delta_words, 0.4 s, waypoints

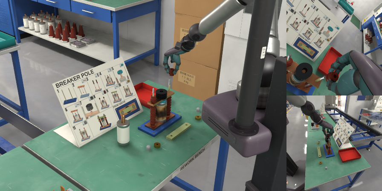R 137 691 1503, 0 100 0, -76 0 65, 17, tips 16 30 124, 24 61 126, 6 62 125, -9 41 57, -22 41 52. Camera 1756, 0 48 88, 100 -1 0

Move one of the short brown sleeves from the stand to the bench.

R right 60 down 80 near 10 tipaway 0 close 15t501518494i499492497m500492497r499501499l500500500
